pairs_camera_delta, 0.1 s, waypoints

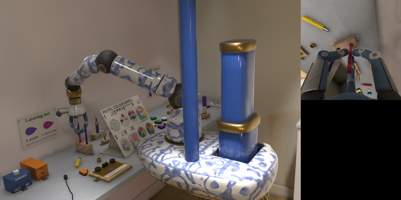R -362 161 1559, 7 97 25, -4 -25 97, 10, tips 0 -15 143, 11 6 142, -10 6 142. Base. Camera 644, -6 -96 -26

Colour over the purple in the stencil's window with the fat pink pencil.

position x=+2 y=+31 z=+8 rotation rx=+0.1 ry=-0.5 rz=-0.2 grip=+3 thumb thumb_x=+0 thumb_y=-5 thumb_z=+3 index index_x=+6 index_y=+3 index_z=+4 middle middle_x=-7 middle_y=+4 middle_z=+4 | base forward=+0 left=+0 turn_left=+0.0
